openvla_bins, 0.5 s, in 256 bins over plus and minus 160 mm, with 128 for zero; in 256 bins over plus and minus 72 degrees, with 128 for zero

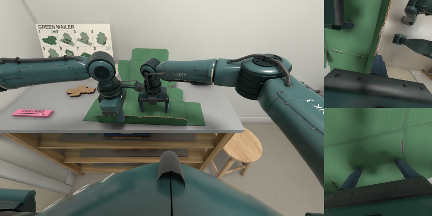R -36 8 567, 0 67 74, 100 1 -1, 100. L -155 39 459, -1 70 71, 0 71 -70, 0. Base. Head 3 47. Camera 434, 0 -68 -73

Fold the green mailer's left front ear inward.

128 128 128 128 128 128 232 65 152 111 137 120 108 0 128 128 128 128 128
